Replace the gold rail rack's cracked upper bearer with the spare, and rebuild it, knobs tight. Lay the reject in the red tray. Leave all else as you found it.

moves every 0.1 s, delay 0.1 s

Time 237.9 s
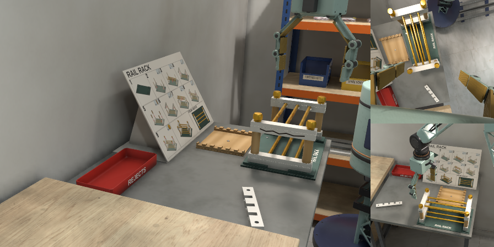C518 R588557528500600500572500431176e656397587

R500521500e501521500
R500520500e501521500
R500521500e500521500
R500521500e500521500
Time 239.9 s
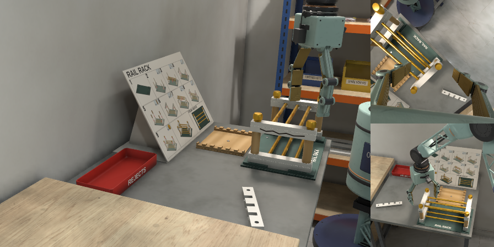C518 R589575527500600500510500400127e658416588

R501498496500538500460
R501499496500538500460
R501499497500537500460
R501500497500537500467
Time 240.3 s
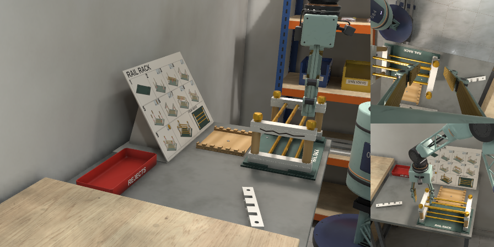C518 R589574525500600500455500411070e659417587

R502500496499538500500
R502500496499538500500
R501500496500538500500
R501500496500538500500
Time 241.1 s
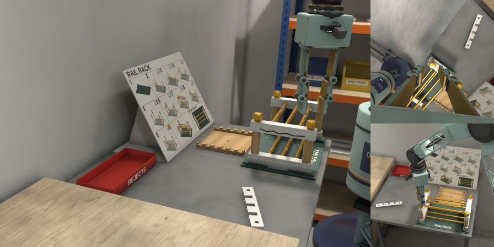C518 R591575522500600501400500502044e659417585

R501506499499522500500
R500505500499512500500
hold
hold
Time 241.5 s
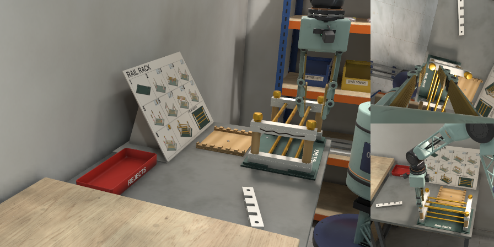C518 R591577522500600500404500529044e658418585

hold
R500509499
R500518499
R500520499
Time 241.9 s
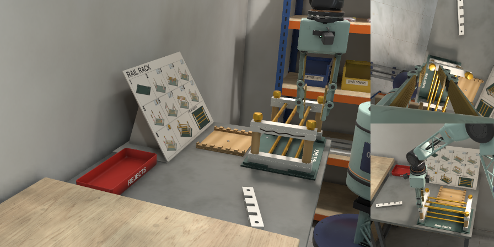C518 R591579522500600500404500529044e657418584

R500514500500499500471
R500507500
R500504500
hold
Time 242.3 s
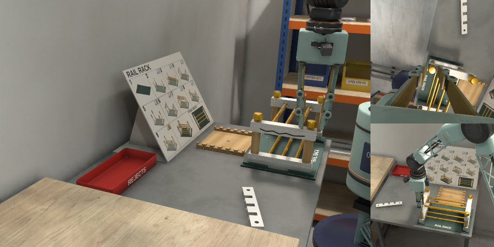C518 R591584522500600500404500528027e654420581

hold
hold
hold
R500500500500483500500
R500500500500466500500
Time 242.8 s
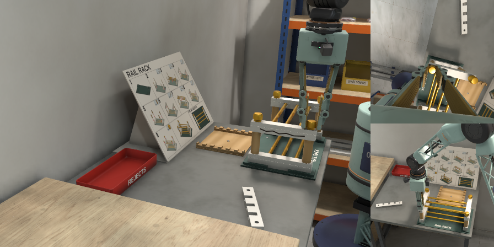C518 R591584522500600500403500526026e654420581

R500500500500458500500
R500500500500458500500
R500500500500458500500
R500500500500458500500
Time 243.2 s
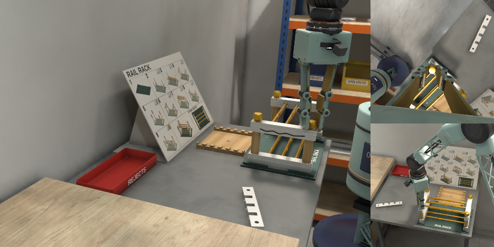C518 R591584522500600500406500466026e654420581

R500500500500458500500
R500500500500458500500
R500500500500458500500
R500500500500458500500
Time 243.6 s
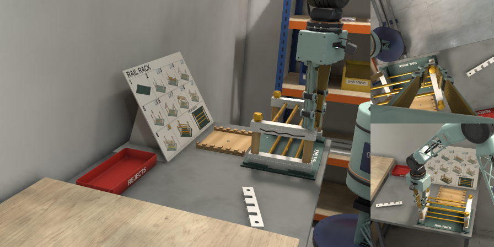C518 R591584522500600500437500423026e654420581

R500500500500459500500
R499500500500458500500
R499500500500458500500
R500500500500458500500
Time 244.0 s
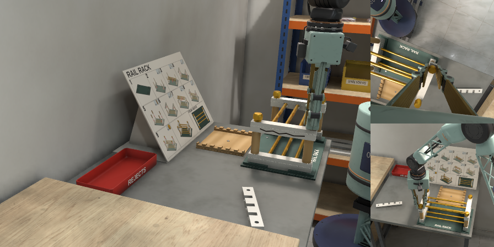C518 R591584522500600500501500400026e654420581

R500500500500458500500
R500500500500458500500
R500500500500458500500
R500500500500458500500
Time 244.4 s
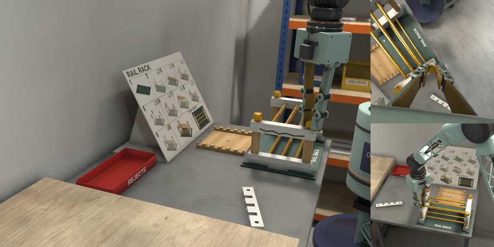C518 R591584522500600500558500419026e655420581

R500500500500458500500
R500500500500458500500
R500500500500458500500
R500500500500459500500
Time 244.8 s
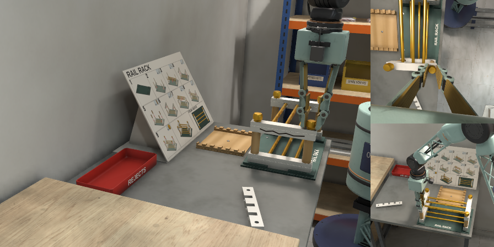C518 R591584522500600500595500468026e655420581

R500500500500458500500
R500500500500458500500
R500500500500458500500
R500500500501458500500
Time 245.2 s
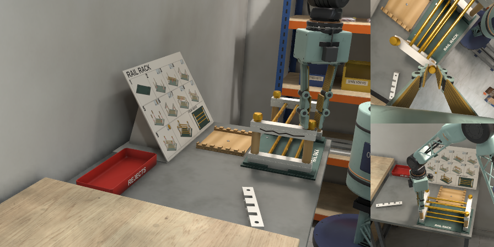C518 R591584522500600500598500521026e655420581

R500500500501458500500
R500500500500458500500
R500500500500458500500
R500500500500458500500
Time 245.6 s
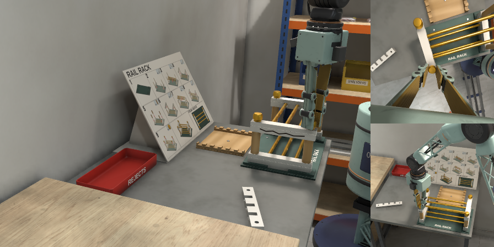C518 R591584522500600500562500579026e655420581

R500500500500458500500
R500500500500458500500
R500500500500459500500
R500500500501463500510
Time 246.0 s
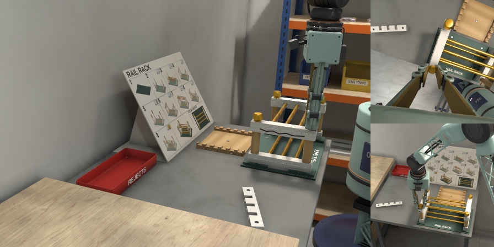C518 R591584522500600500505500600026e655420581

R500500500500478500500
R500500500500492500500
hold
hold
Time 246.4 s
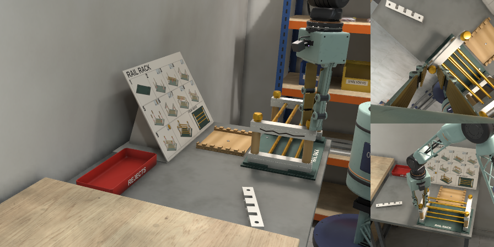C518 R591584522500600500477500597037e655420581

hold
hold
hold
R500500500500517500500
R500500500500534500500
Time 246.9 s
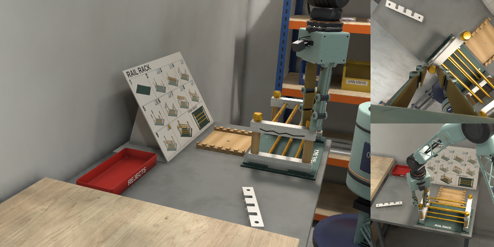C518 R591584522500600500486500599037e655420581

R500500500500542500500
R500500500500542500500
R500500500500542500500
R500500500500542500500
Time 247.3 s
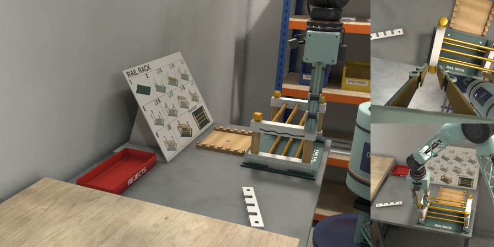C518 R591584522500600500538500592037e655420581

R500500500500542500500
R500500500500542500500
R500500500500542500500
R500500500500542500500
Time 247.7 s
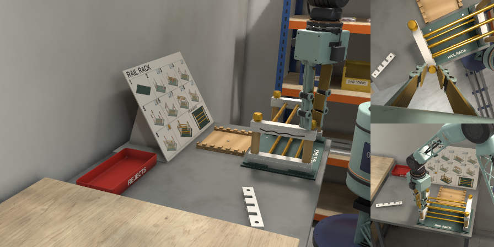C518 R591584522500600500589500546037e655420581

R500500500500542500500
R500500500500542500500
R500500500500542500500
R500500500500541500500
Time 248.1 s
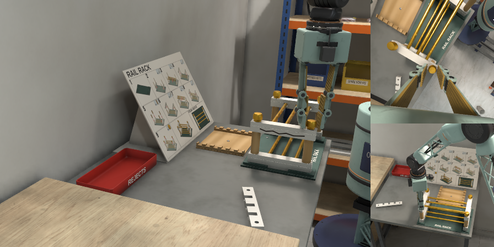C518 R591584522500600500599500486037e654420581

R500500500500541500500
R500500500500542500500
R500500500500542500500
R500500500500542500500
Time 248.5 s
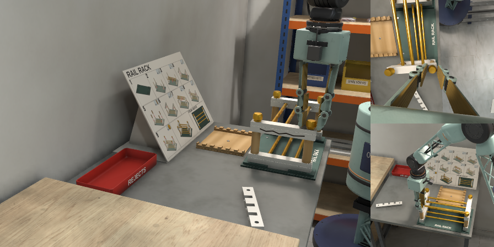C518 R591584522500600500573500431037e654420581

R500500500500542500500
R500500500500542500500
R500500500500542500500
R501500500500542500500
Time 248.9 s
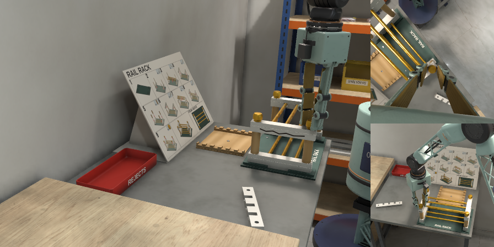C518 R591584522500600500519500402037e654420581

R501500500500542500500
R500500500500542500500
R499500500500541500500
R500500500500541500500
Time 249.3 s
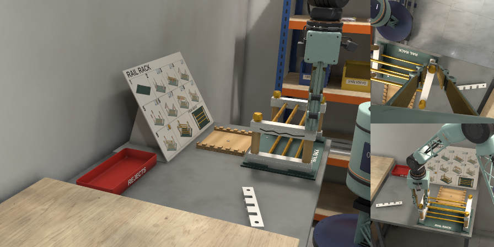C518 R591584522500600500466500406037e655420581

R500500500500542500500
R500500500500542500500
R500500500500542500500
R500500500500542500500
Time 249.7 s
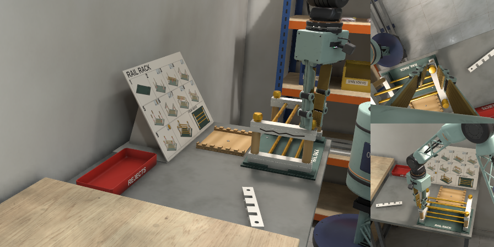C518 R591584522500600500418500443037e654420581

R500500500500542500500
R500500500500542500500
R500500500500542500500
R500500500500536500478
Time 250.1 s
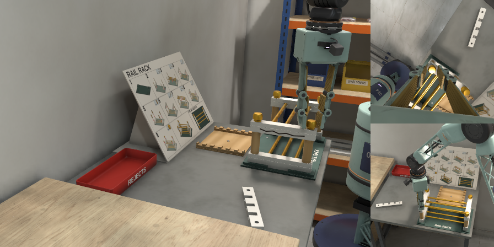C518 R591584522500600500400500509037e654420581

R500500500500522500500
R500500500500508500500
hold
hold
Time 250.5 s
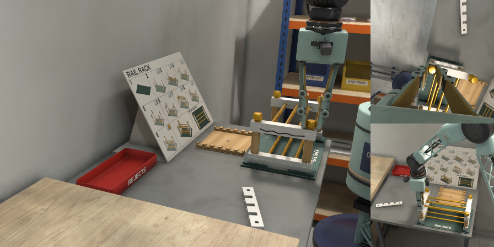C518 R591584522500600500404500529027e654420581

hold
hold
R500500500500483500500
R500500500500466500500
R500500500500458500500
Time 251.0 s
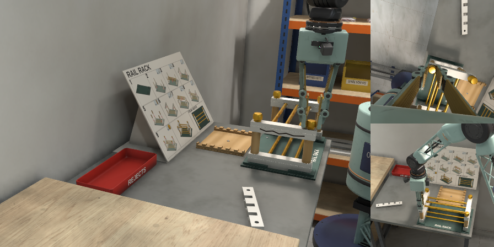C518 R591584522500600500401500512026e654420581

R500500500500458500500
R500500500500458500500
R500500500500458500500
R500500500500458500500
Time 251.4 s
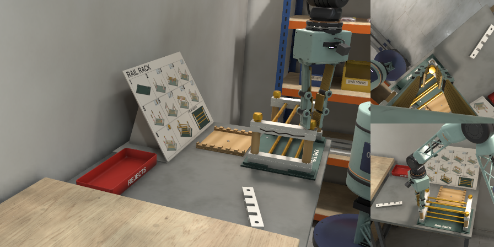C518 R591584522500600500412500453026e654420581

R500500500500458500500
R500500500500458500500
R500500500500458500500
R500500500500458500500
